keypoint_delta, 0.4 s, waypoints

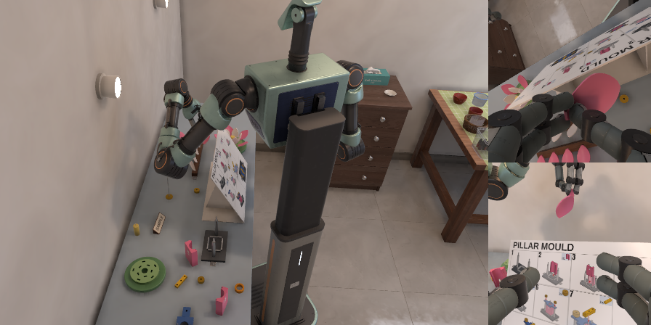R 129 1077 1541, -93 11 -36, -35 9 93, 52, tips 0 -36 145, 12 32 146, -12 32 146. L -125 1007 1459, 43 88 23, -44 42 -79, 0, tips 0 7 145, 12 -5 146, -12 -6 147. Base. Camera 2192, 3 64 77, 100 -5 0

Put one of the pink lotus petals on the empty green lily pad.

R490503495497498505500497497t500502500i500502500m500502500 L582468511562454527559443520t500494497i500504498m500506498 B500500500
